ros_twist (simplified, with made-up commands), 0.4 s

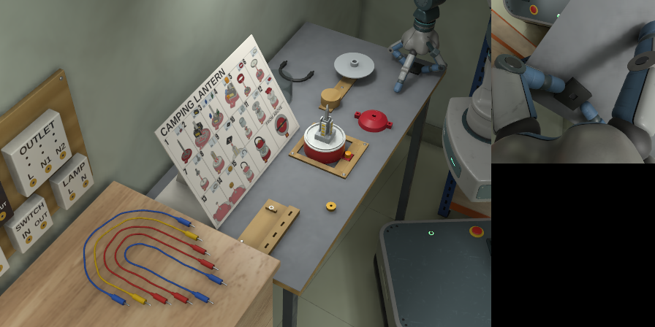R 177 -368 -12, 5 6 -100, 83 -56 0, 41, tips 0 -30 128, 124 0 138, 0 30 128, -124 0 138. Base. Camera 673 1286 1370, 1 -68 -73, -100 2 -3

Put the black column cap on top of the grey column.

twist: {linear: {x: 0.000, y: 0.000, z: 0.000}, angular: {x: 0.00, y: 0.00, z: 0.00}}
gripper: {position: 0.025}
thumb: {thumb_x: 0.000, thumb_y: 0.007, thumb_z: -0.004}
index: {index_x: -0.017, index_y: 0.000, index_z: 0.015}
middle: {middle_x: 0.000, middle_y: -0.007, middle_z: -0.006}
ring: {ring_x: 0.022, ring_y: 0.000, ring_z: 0.017}
cmd_vel: {linear: {x: 0.000, y: 0.000}, angular: {z: 0.000}}
